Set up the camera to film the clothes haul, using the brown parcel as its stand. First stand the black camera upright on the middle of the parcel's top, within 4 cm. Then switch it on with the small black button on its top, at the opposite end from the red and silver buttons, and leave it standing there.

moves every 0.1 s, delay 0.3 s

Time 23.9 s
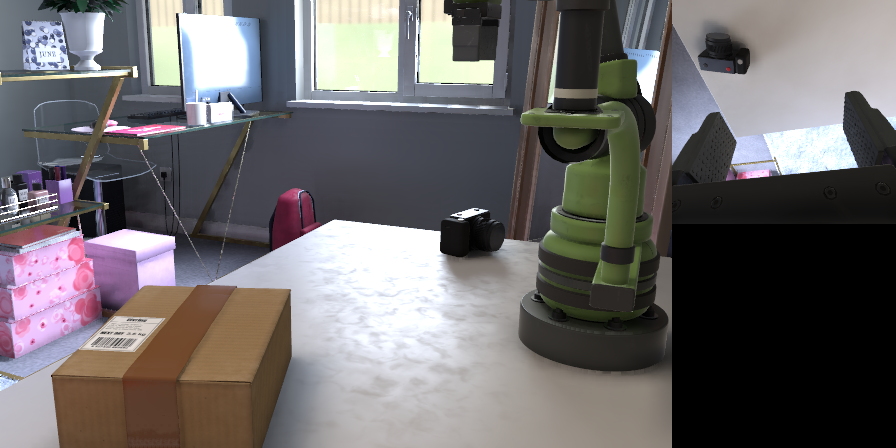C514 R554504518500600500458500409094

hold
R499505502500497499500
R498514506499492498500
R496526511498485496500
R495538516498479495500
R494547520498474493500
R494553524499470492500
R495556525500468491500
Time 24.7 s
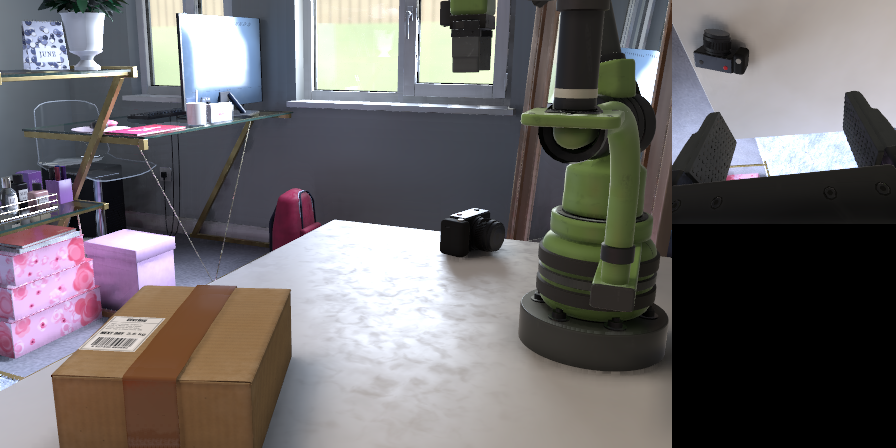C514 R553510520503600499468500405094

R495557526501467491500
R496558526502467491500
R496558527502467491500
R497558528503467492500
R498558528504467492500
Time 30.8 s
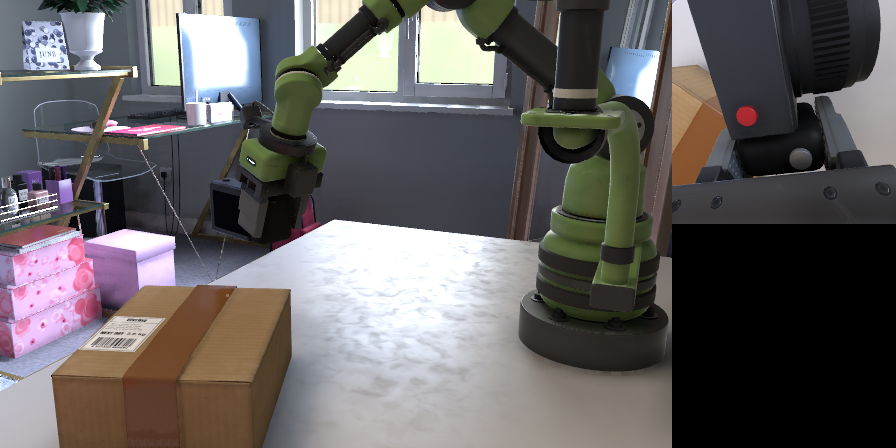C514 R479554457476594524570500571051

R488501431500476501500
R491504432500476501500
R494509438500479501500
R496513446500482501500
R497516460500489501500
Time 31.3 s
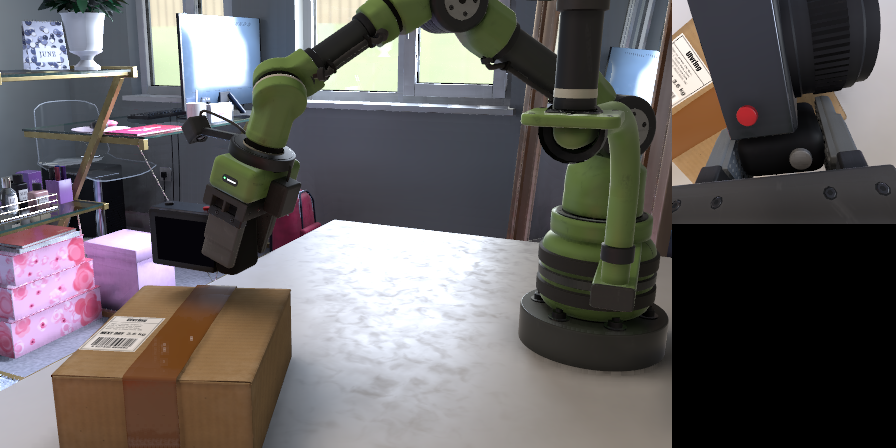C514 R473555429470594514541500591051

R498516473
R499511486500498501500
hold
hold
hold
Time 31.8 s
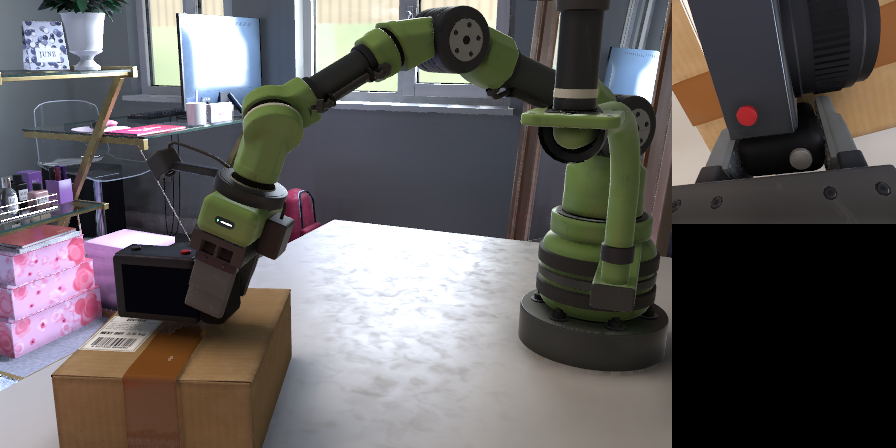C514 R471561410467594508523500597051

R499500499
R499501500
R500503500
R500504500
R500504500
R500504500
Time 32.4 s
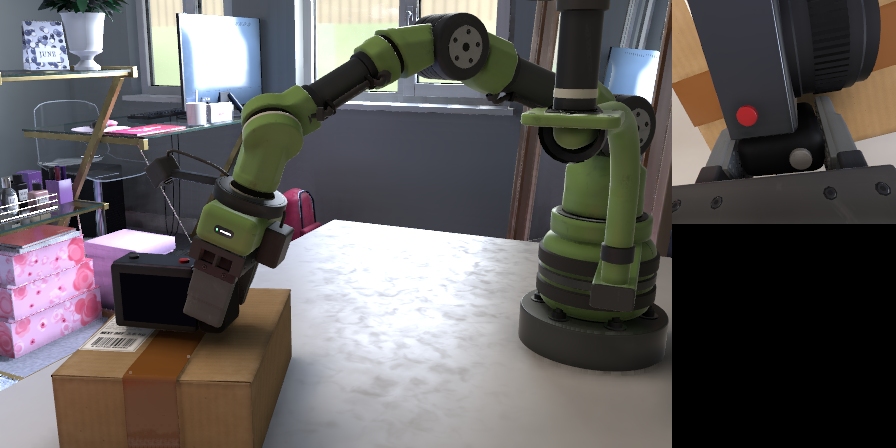C514 R471562409467594508522500597051

R499503500
R499503500
R500503500
R500499500
hold
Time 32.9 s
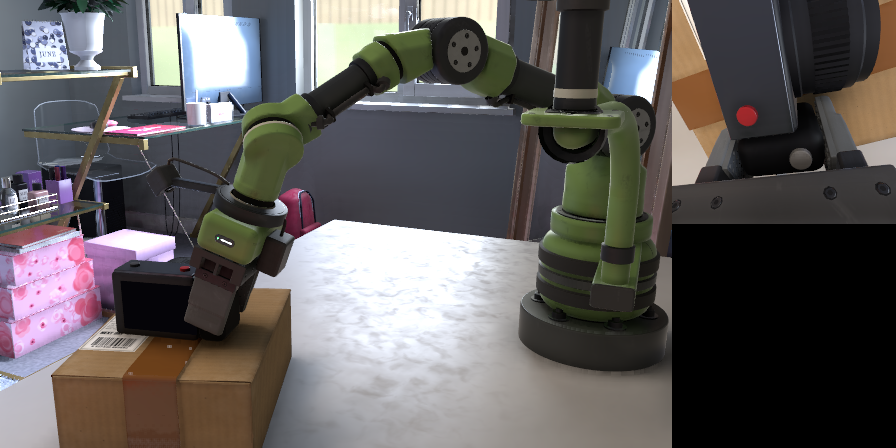C514 R471564409467594508522500597051

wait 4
R500500500500500500515
hold
hold
hold
R500497500500500500508
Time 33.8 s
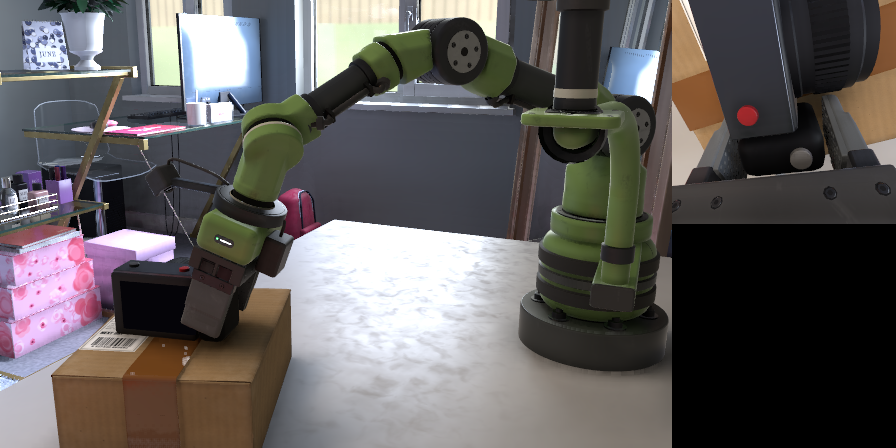C514 R471564409467594508522500597066

R500485500
R499471500500500501500
R498458500500500503500
R494455501500500506500
R488464502500500509500
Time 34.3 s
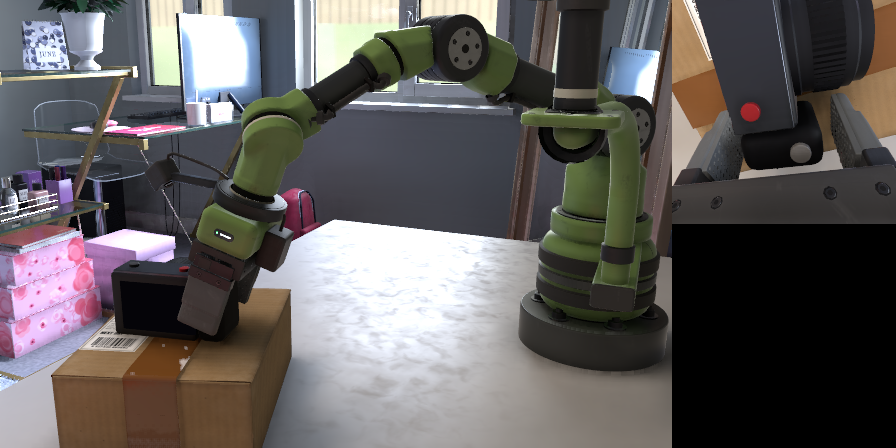C514 R471561409467594508522500597074

R483477503500501511500
R480486503500501512500
R478490503500501513484
R475493503500501514500
R473497503500501515500
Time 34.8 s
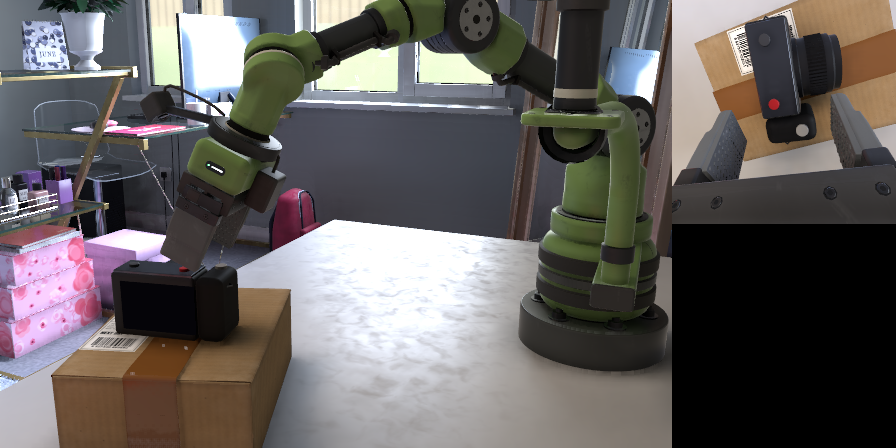C514 R467546410457590508523503597074

R471499504500500515500
R471500504500500515460
R472502504500500514460
R476503504500501512463
R484503502
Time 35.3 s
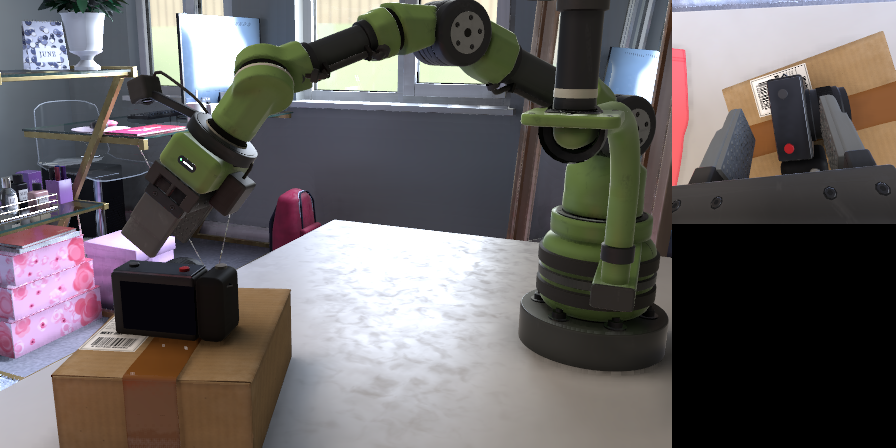C514 R456544411439579508522507597048

R492501501
hold
hold
hold
R500505500
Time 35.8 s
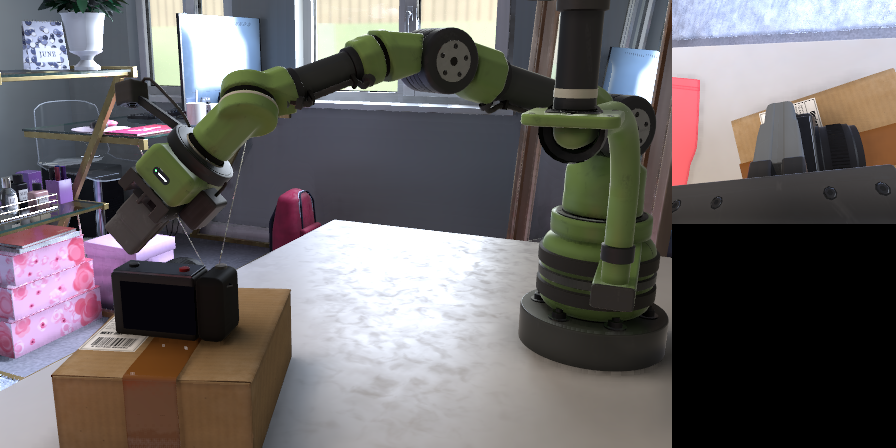C514 R448545412430571509522510597000

R500509500
R500511500
R500510500499500501500
R500507500
hold
hold
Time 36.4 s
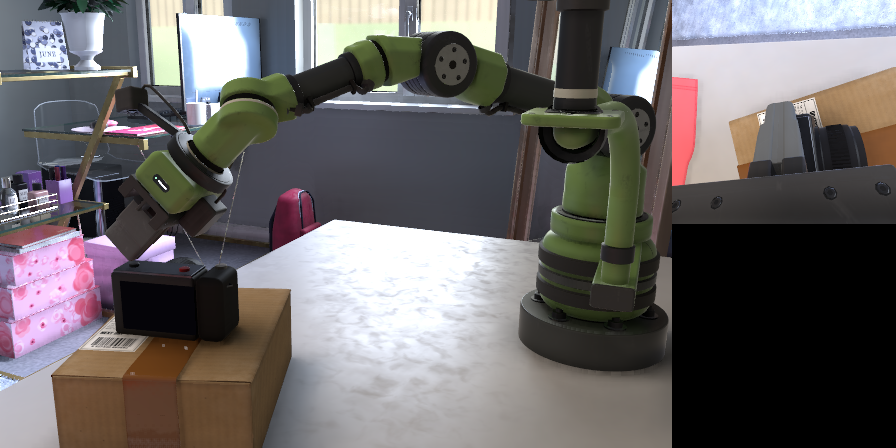C514 R448547413430571509522510597000

R500502500
R500495500
R501485501
R505471502
R510461504
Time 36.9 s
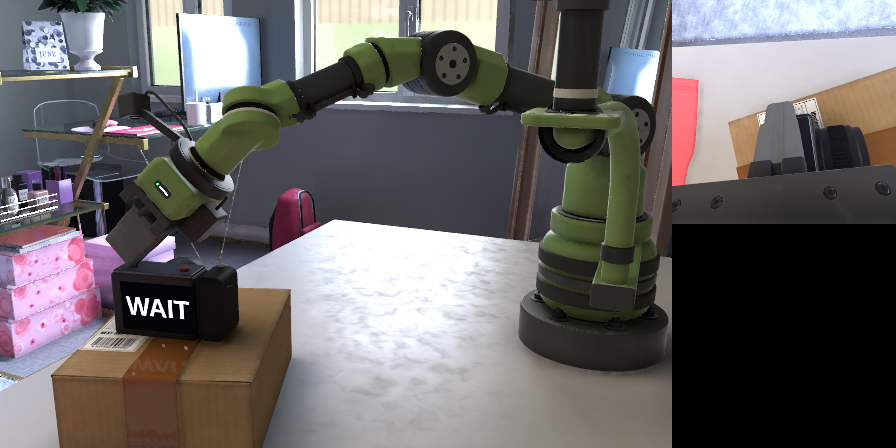C514 R448548412429570508522511597000

R516457505
R521458507500500500540
R522466507500500500540
R520475507500500499540
R513486504501500499540
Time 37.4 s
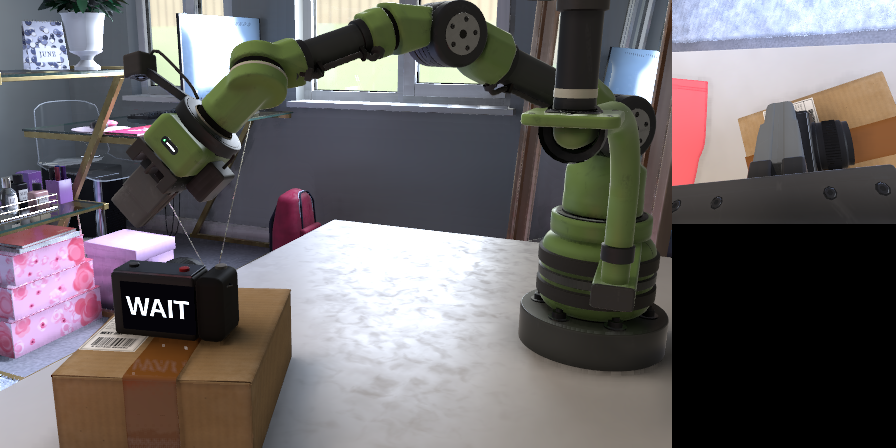C514 R451537414429570508522511597000

R507494502500500500540
R502499501500500500524
hold
R500500500
hold
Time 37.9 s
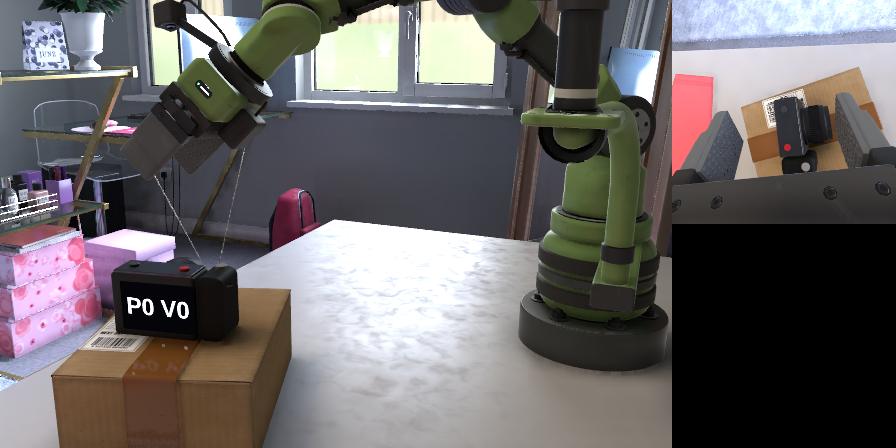C514 R458526416429570508522511597090

hold
hold
hold
hold
hold
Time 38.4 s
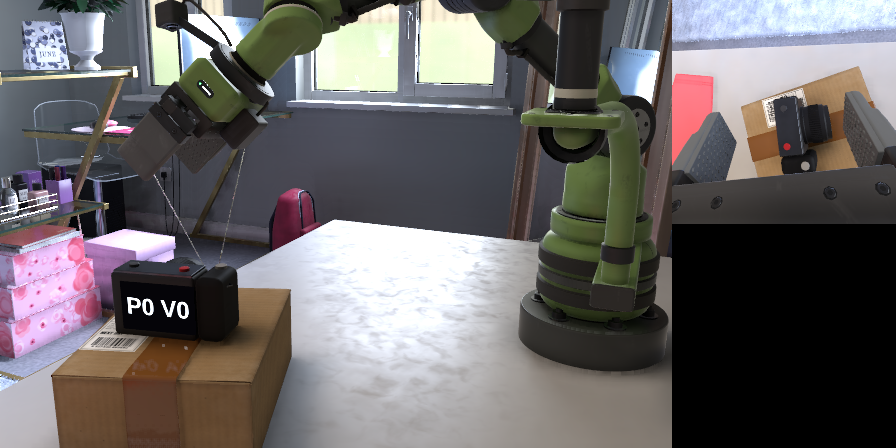C514 R458527416429570508522511597094

hold
hold
hold
hold
hold
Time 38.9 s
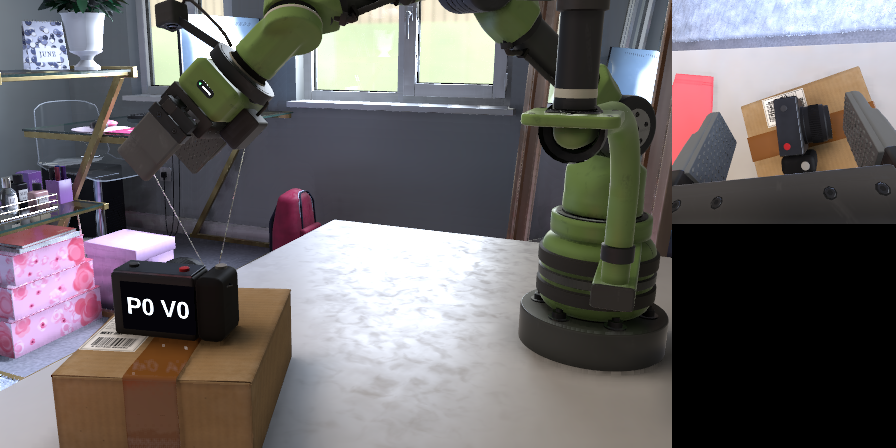C514 R458527416429570508522511597094

done
